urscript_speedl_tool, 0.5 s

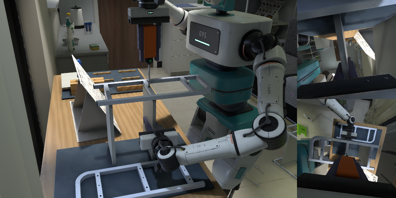R 3 284 929, 1 100 -3, -97 0 -26, 42. L 0 539 941, -25 3 97, -97 0 -25, 12. Base. Camera 675, 0 43 90, 100 0 0

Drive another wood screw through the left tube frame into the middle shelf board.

speedl(in_tool([-0.001, 0.001, 0.004, 0.00, 0.00, 0.00]), a=5) # right
rq_move(192) # right
speedl(in_tool([0.000, 0.000, 0.000, 0.00, 0.00, 0.00]), a=5) # left
rq_move(255) # left
set_base([0.000, 0.000, 0.000])
